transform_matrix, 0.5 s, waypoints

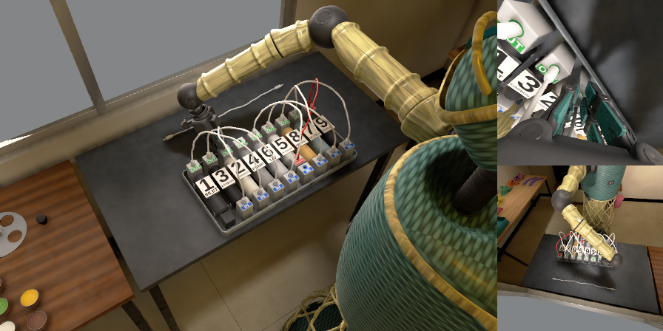R 777 -191 110, -34 -13 -93, 36 -93 0, 13. Base. Camera 138 497 1295, 34 -47 -82, -80 -61 2
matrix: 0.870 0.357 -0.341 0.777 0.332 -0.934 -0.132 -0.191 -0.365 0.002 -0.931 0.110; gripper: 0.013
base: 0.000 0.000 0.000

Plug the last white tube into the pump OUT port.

matrix: 0.870 0.358 -0.340 0.779 0.332 -0.934 -0.133 -0.191 -0.365 0.003 -0.931 0.113; gripper: 0.027
